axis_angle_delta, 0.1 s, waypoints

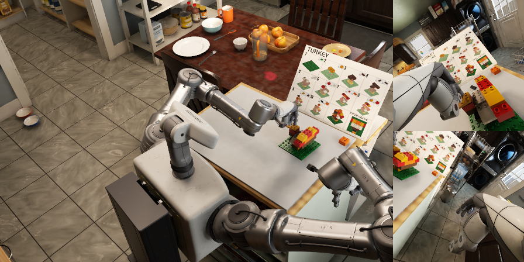R 503 -260 156, 0 0 -100, 100 0 0, 74, tips 11 6 134, 25 96 135, 7 96 135, -11 43 71. L 680 133 125, 33 -6 -94, -94 -10 -33, 0, tips 22 -48 87, 19 -51 134, 6 -47 80, -11 -44 71. Base. Camera -313 -732 1291, 38 64 -67, 80 -59 -11

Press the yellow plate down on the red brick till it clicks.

right position: 0.0 0.0 0.0; rotation: -0.06 -0.36 0.93 0.1; gripper: 7.6; thumb: 0.0 0.0 0.0; index: 0.0 0.0 0.0; middle: 0.0 -0.1 0.0; ring: 0.0 0.1 -0.1
left position: 0.0 0.0 -0.9; rotation: -0.08 0.98 -0.15 0.3; thumb: 0.0 0.0 0.0; index: 0.0 -0.1 0.1; middle: 0.0 0.0 0.0; ring: 0.0 0.0 0.1
base: 0.0 -0.1 0.0
